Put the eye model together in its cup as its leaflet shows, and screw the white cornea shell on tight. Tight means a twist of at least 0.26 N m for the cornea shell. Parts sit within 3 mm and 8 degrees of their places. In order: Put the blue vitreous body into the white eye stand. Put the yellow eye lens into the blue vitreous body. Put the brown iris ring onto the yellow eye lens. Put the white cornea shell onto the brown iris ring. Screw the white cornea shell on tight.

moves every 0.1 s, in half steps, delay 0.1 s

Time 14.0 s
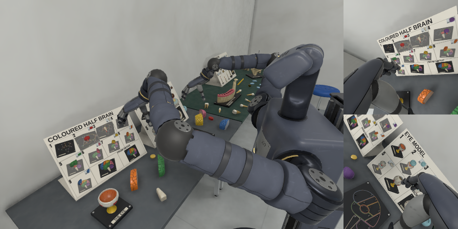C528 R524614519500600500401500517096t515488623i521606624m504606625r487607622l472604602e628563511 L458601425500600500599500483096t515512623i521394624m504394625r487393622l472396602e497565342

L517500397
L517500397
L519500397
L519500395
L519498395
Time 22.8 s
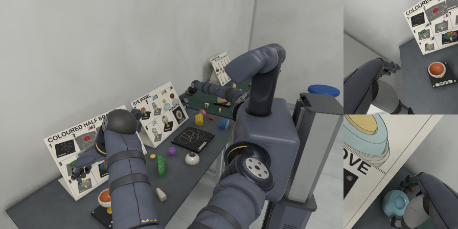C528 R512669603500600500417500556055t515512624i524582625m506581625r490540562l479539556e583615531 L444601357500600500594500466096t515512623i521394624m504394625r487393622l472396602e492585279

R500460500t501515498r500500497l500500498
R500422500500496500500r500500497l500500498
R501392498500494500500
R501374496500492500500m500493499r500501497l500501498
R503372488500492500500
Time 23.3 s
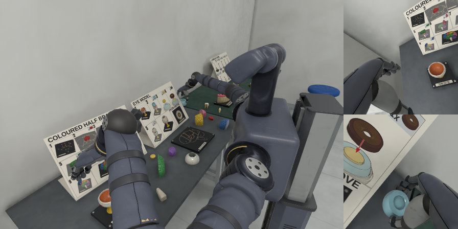C528 R512647603500600500415500552055t515512624i524582625m506581625r490540558l479540553e583609532 L444601357500600500594500466096t515512623i521394624m504394625r487393622l472396602e492585279

R509382465500488500500
R519400437500486500500
R528434408500484500500r500501499l500501499
R528470383500482500500
R514496369498482501500e605414470
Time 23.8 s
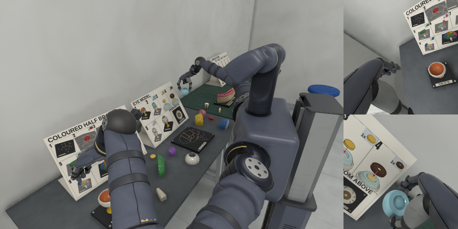C528 R517625585500600502409500540055t515512624i524582625m506581625r490541556l478541551e602595530 L444601357500600500594500466096t515512623i521394624m504394625r487393622l472396602e492585279

R496508365496482501500r499502499
R479510368496482501500
R466512371498482499500
R454512374498482499500
R448510377498482501500
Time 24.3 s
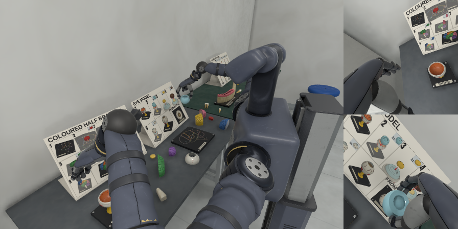C528 R511627550500600501403500525055t515512624i524582625m506581625r490543556l478542551e612585526 L444601357500600500594500466096t515512623i521394624m504394625r487393622l472396602e492585279

R445510380498482501500
R442508383498482499500
R440508383498484499500
R437508384498484499500
R439508385498482499500
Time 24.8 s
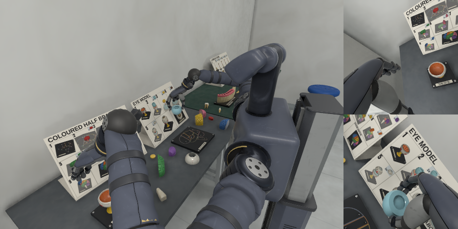C528 R496630518500600500400500509055t515512624i524582625m506581625r490543556l478542551e596600531 L444601357500600500594500466096t515512623i521394624m504394625r487393622l472396602e492585279

R440506383499482502500
R440508383499484502500
R440508383500484500500
R440508383500484500500e376542478
R439506385500482500500e380530471
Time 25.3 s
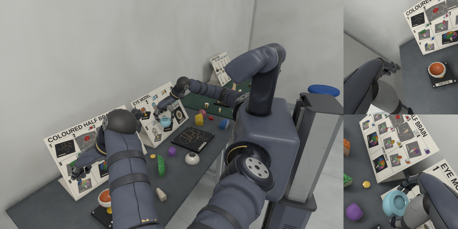C528 R480632486500600500400500494055t515512624i524582625m506581625r490543556l478542551e564617529 L444601357500600500594500466096t515512623i521394624m504394625r487393622l472396602e492585279

R441506385500482500500
R442508383499484502500
R440508383499484502500
R440508383500484500500
R441508385500484500500
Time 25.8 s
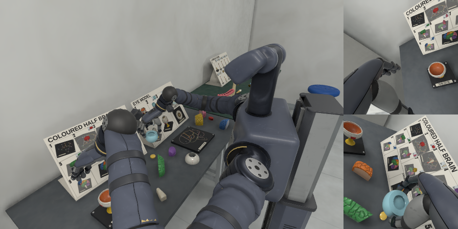C528 R463635454500600500402500478055t515512624i524582625m506581625r490543556l478542551e534622515 L444601357500600500594500466096t515512623i521394624m504394625r487393622l472396602e492585279

R441506385499482502500
R441506385499482502500
R442508383498484501500
R439508385499484502500
R439508385499484502500
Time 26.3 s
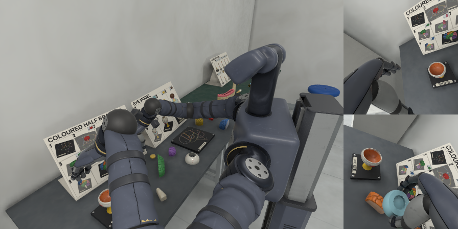C528 R447637423501600500407501463055t515512624i524582625m506581625r490543556l478542551e512622492 L444601357500600500594500466096t515512623i521394624m504394625r487393622l472396602e492585279

R439506385499484502500e446480407
R441508385498484501500e453476405
R444510390498484501500e457460410
R448512399499484502500e466442425
R461514430499490502500e477448446
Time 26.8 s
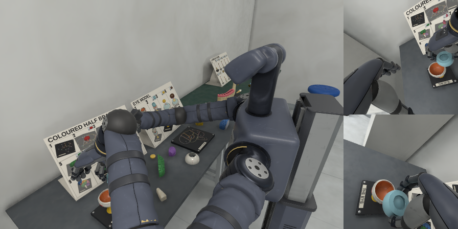C528 R432640392501600501414501449055t515512624i524582625m506581625r490543556l478542551e499612467 L444601357500600500594500466096t515512623i521394624m504394625r487393622l472396602e492585279

R477514461498496501500e489466472
R489508487498498501500e496486491
Re500498500
hold
hold
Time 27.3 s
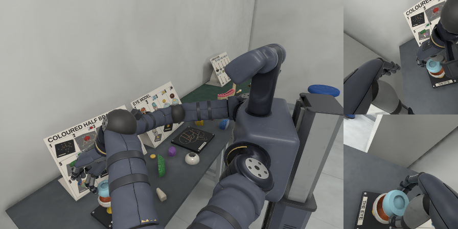C528 R429642387500600500415500447055t515512624i524582625m506581625r490543556l478542551e498608462 L444601357500600500594500466096t515512623i521394624m504394625r487393622l472396602e492585279

R502514501e502496509
R502530501e501492511
R501538502e501492511
R499540502e502494509
R500532500e501496504
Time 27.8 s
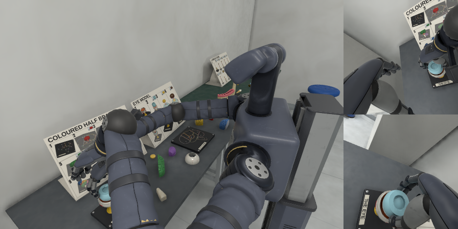C528 R429650387500600500415500447055t515512624i524582625m506581625r490543556l478542551e498606464 L444601357500600500594500466096t515512623i521394624m504394625r487393622l472396602e492585279

R500520500t501512499i499494500m500495499e501494504
R502508501t500504500i500498500m500498500
R501506502t500499500i500501500m500501500
Rt500497500i500502500m500502500
Rt500496500i500503500m500503500
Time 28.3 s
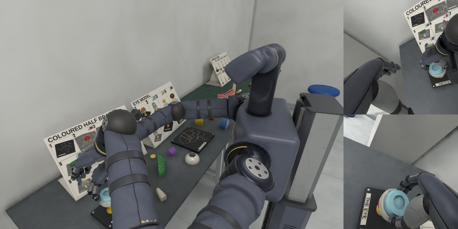C528 R429652387500600500415500447058t515511624i524583625m506583625r490543556l478542551e498606465 L444601357500600500594500466096t515512623i521394624m504394625r487393622l472396602e492585279

Rt500495500i500504500m500504500
R500502500t500494500i500505500m500506500r500498504l500499504
Rt500495500m500504500r500499504l500499503
Rt500498500i500501500r500498507l501498506
Rr500500504l500499503 Li499500500m500510500r500504501
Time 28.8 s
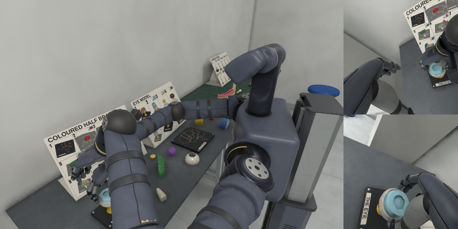C528 R429653387500600500415500447070t515504624i524589625m506589625r490541560l478540555e498606465 L444601357500600500594500466096t515512623i521394624m504394625r487393622l472396602e492585279

Rt500501500r500500503l500500503 Li497500500m500534493r500524499l501512505
Rt500501500r500500502l500500502 Li495500500m501555471r501558481l505543504
Rr500500502 Li495500500m502550457r502560455l507563481
Rr500500502 Lm502528461r502539451l505551456
Rr500500502l501500501 Lm501508479r502512467l503524457
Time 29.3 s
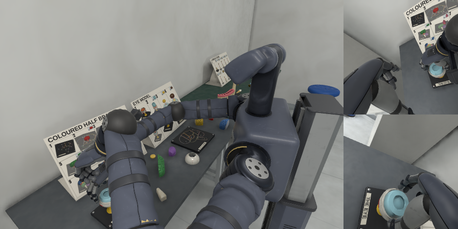C528 R429653387500600500415500447069t515505624i524588625m506589625r490541565l478540558e498606465 L444601357500600500594500466072t515512623i516395624m506455585r489459582l478459587e492585279

Rr500499501 Lm501503492
Rr500499501 Lm500500494l500499491
Lm500500496r500500498l500499497
Lr500499495l500499497
hold
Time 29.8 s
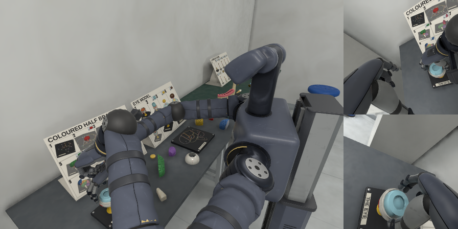C528 R429653387500600500415500447069t515505624i524588625m506589625r490540566l479540559e498606465 L444601357500600500594500466072t515512623i515395624m506456575r490460569l478461560e492585279

Lr500500498
R501494502 Lr500500499
R502480507
R503462521 L501502504t500495502i500511502
R505450553e510464550 L503510519500504500500t500488501i500517498
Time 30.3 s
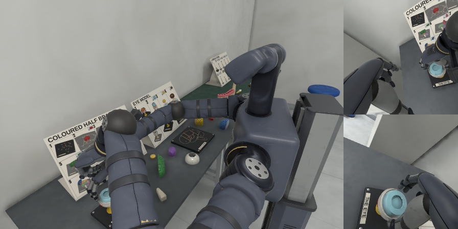C528 R430649389500600500415500447069t515505624i524588625m506589625r490540566l479540559e498604467 L444601357500600500594500466070t515512623i515397624m506456575r490460566l478461559e492585279

R506446580e517460571 L508522541500510500500t500489501i500516497
R508450597500502500500e521470576 L514540572500518500500t500489499i500512488
R510456602 L516556595500524500500t500491495i501512485
R510458604 L518562606500526500500t500488488i501511487
R509458601 L521564611500526500500t500488484i500503494e444492558
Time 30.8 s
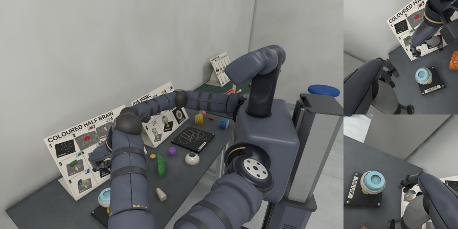C528 R432636414499600500415500448069t515505624i524588625m506589625r490540566l479540559e505597487 L447613377500600500587500451038t516492620i516423609m506456575r490460566l478461559e482585287

R509460601501502498500 L522566613500528500500t500490486i500502498e441498567
R510460602 L523566611502528501500t500496499i501505499m500500499
R510462602 L521568611502528501500t499504504i500501500
R509460601 L518566612502528501500t500497498i500502500
R509460601500502500500e541482548 L518566612502528501500t501498495
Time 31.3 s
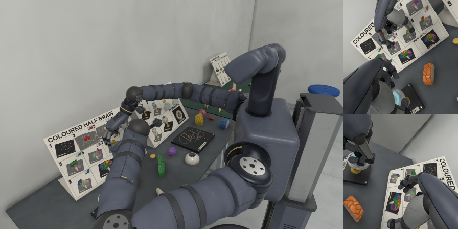C528 R434625441500600500414500448069t515505624i524588625m506589625r490540566l479540559e515594503 L453631407500600499571499430029t515486611i516426608m506456574r490460566l478461559e467588309

R510460602 L520566613502528501500t501497495i500501500
R510460602 L520566613502528501500t501498498m500500501
R509464593 L520566613502528501500t500493498i501506498m500500499r500500499l500500499
R505472569 L518566612501528502500t500499500i500499500m500501500l501500500
R503482542 L519566610501526502500i500499500m500500501r500500501
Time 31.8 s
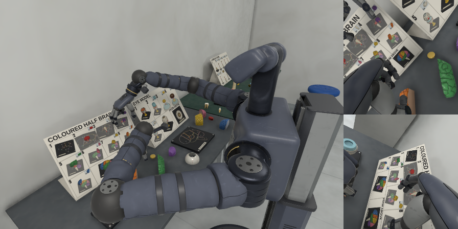C528 R436615466500600500414500449069t515505624i524588625m506589625r490540566l479540559e524591512 L458649438500600499550499413020t516478606i517430607m506456573r490460565l479461559e459597336

R503492519 L517566610502526501500t500502501m500500501r500500501l500500501
R501498504 L517566608502528501500
L516566604502526501500
R500500500500502500500 L514562590502522501500
L509548560501514502500
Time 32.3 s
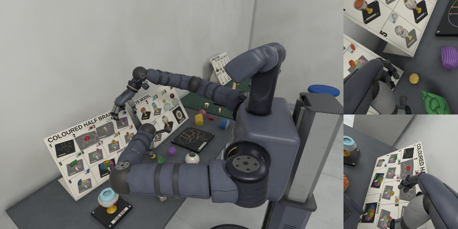C528 R436614469500600500414500450069t515505624i524588625m506589625r490540566l479540559e525591513 L463667466501600499528499404023t516480607i517427607m506456575r490460566l478461560e461607363

L502532532501508502500
L497516510
L498504501
hold
hold
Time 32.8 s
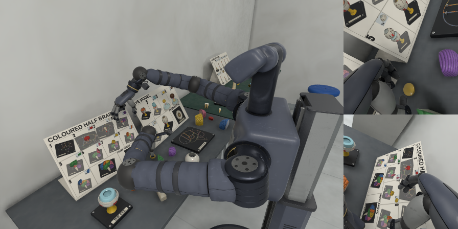C528 R436614469500600500413500450069t515505624i524588625m506589625r490540566l479540559e525591513 L463671470500600500524500403023t516480607i517427607m506456575r490460566l478461560e463610367

L502510501
L504520501
L502530501
L500534500t500496500i500504501
L502528499t501495500
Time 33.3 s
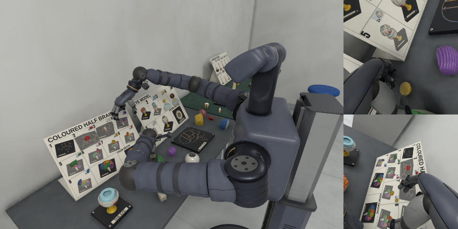C528 R436614469500600500413500450069t515505624i524588625m506589625r490540566l479540559e525591513 L464677470500600500524500403022t516479607i517428607m506456575r490460566l478461560e463613368

L501518498i501505500
L500510500t501497500i501505500
Lt500498500i501505500
Lt500498500i500505500
Lt500501499i500501499r500500499
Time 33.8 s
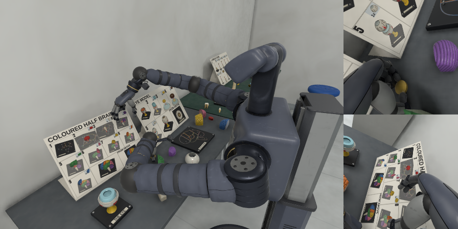C528 R436614469500600500413500450069t515505624i524588625m506589625r490540566l479540559e525591513 L464680470500600500524500403014t517475607i518434608m506456575r490460566l478461560e464615368

Lt500498499i500503498m500500497r500500498l501500498
Lt500495498i501505497r500500497
Lm500500497r500500497l501499497
Lt500494498i501507498m500500497r500500497
L500496500m500500497r500500497l501500497
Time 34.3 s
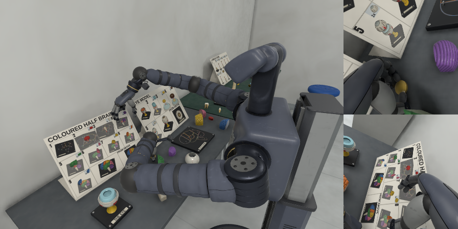C528 R436614469500600500413500450069t515505624i524588625m506589625r490540566l479540559e525591513 L464680470500600500524500403014t517474607i517434607m506456571r490460563l479460557e464615368

L500482500m500500497r500500497l500500498
L497462495500498500500m500500497r500500497l500500498
L489438479500494500500m500500497r500500497l500500498
L483422456500490500500
L474430433500488500500m500500497r500499498l500499498
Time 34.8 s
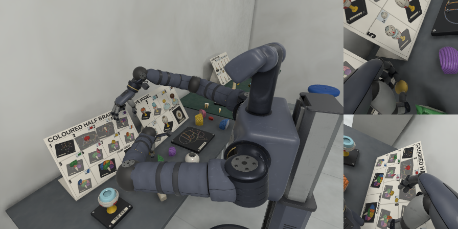C528 R436614469500600500413500450069t515505624i524588625m506589625r490540566l479540559e525591513 L462667466500600500528500404013t517474607i517434608m506456566r491460559l479460553e461608363

L465448414498484499500
L459466404499482498500
L459474403501484498500m500499498r499499499l500499499
L460480401498484499500
L458480400498482499500
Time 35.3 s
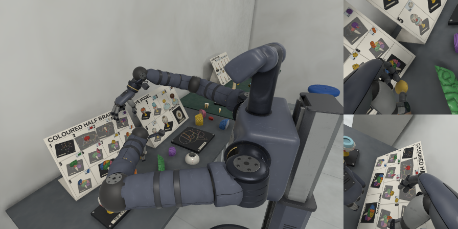C528 R436614469500600500413500450069t515505624i524588625m506589625r490540566l479540559e525591513 L452658441500600500543500410014t517474607i517434608m506455563r490459557l478459552e459601338

L457478402500482500500r500499499
L457478402500484500500
L460480401498484499500
L458480400498482499500
L457478402498482499500
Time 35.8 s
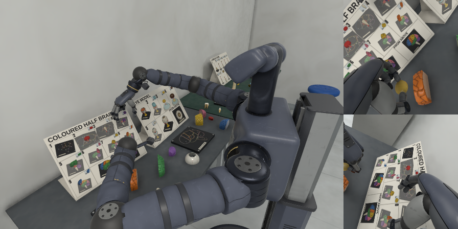C528 R436614469500600500413500450069t515505624i524588625m506589625r490540566l479540559e525591513 L440652414500600500557500418014t517474607i517434608m506455563r490458556l478459551e464598313

L459478403500484500500
L459480403500484500500
L460486407498484499500e538488435
L471496430498488499500e528492456
R500500500 L482504458500492500500e517500474
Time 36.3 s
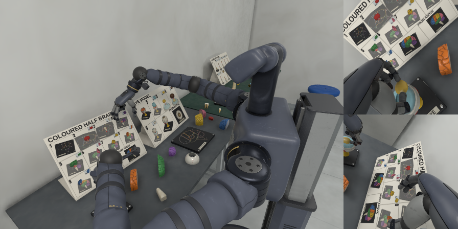C528 R436614469500600500413500450069t515505624i524588625m506589625r490540566l479540559e525591513 L430648389500600500568500427014t517474607i517434608m506455563r490458556l478459551e474596296

L491506481e507502489
L496502493498498499500
L500500500
hold
hold
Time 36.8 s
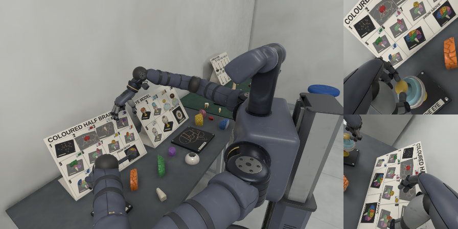C528 R436614469500600500413500450069t515505624i524588625m506589625r490540566l479540559e525591513 L429648387500600500570500428014t517474607i517434608m506455563r490458556l478459551e475596294

hold
L501512498
L499524498
L499526498
L500520500t500496498i501506498r500499499
L500512500t500499499i500502499r500499500
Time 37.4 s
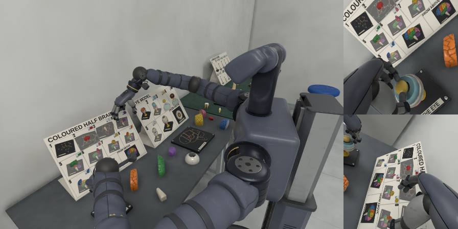C528 R436614469500600500413500450069t515505624i524588625m506589625r490540566l479540559e525591513 L429653386500600499570499428014t517474607i517434608m506455563r490458556l478459551e475597294

L500506500t500501500i500499500r500501500
Lt500502500i500498500r500501500
Lt499504500i499496500
L500502500t499505500i499495500
Lt499506500i499493500m500501505r500501502l500501501
